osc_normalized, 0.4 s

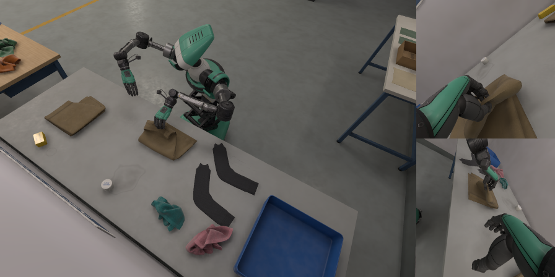R 562 -130 142, 1 0 -100, 27 96 1, 83, tips 15 -2 124, 21 96 125, 4 96 125, -13 97 122, -27 93 108. L 587 195 86, 27 8 -96, -91 -29 -29, 5, tips 16 -40 123, 21 -59 125, 4 -59 125, -12 -55 122, -27 -57 109. Base. Camera 943 991 1161, -40 -40 -82, -75 66 5

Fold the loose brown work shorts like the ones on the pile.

[0.000, 0.000, 0.000, 0.000, 0.000, 0.000, -0.73, 0.000, 0.000, 0.000, 0.000, 0.000, 0.000, 0.000, 0.000, 0.000, 0.000, 0.000, 0.000, 0.000, 0.000, 0.000, -0.099, -0.029, -0.128, 0.074, -0.210, 0.012, 1.00, 0.000, 0.000, 0.000, 0.000, 0.000, 0.000, 0.000, 0.000, 0.000, 0.000, 0.000, 0.000, 0.000, 0.000, 0.000, 0.000, 0.000, 0.000]
